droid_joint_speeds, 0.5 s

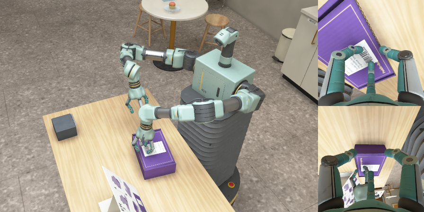R joints 91 54 -78 117 -110 106 80, 431 -202 980, -1 27 -96, -65 73 21, 74, tips 0 -45 147, 39 22 147, -39 22 147. L joints 108 0 -121 80 -92 75 27, 536 -38 894, 9 2 -100, 91 -40 8, 45, tips 0 31 147, 26 -15 146, -26 -15 146. Torso joints 318. Base. Camera 1201 770 2127, -51 -54 -67, -75 66 4

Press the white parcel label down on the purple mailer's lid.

[0.00, 0.00, 0.00, -0.01, 0.00, 0.00, 0.00, 0.48, 0.000, 0.000, 0.000, 0.000, 0.000, 0.000, 0.000, 0.000, 0.000, -0.02, 0.04, 0.02, 0.02, -0.01, -0.05, 0.01, 0.69, 0.000, -0.002, 0.000, 0.000, 0.000, 0.000, -0.002, 0.000, 0.001, 0.000, 0.000, 0.000, 0.000]
